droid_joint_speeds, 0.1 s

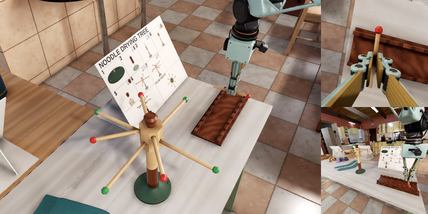R joints 33 64 57 0 57 -40, 899 -565 86, 2 -1 -100, -11 99 -1, 8. Torso joints 143. Camera 653 400 856, 38 -63 -67, -86 -51 0

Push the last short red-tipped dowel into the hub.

[-0.22, -0.38, 0.60, -0.06, -0.25, -0.36, 1.00, 0.000]
